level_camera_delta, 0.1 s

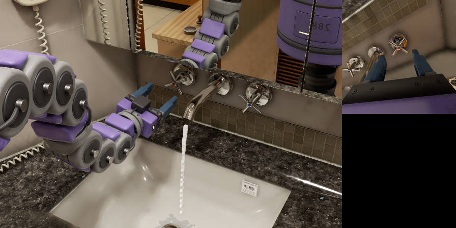R -47 606 967, 51 0 86, -83 -27 49, 62. Camera 753, -2 56 83, 100 3 0

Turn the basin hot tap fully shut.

R500500500
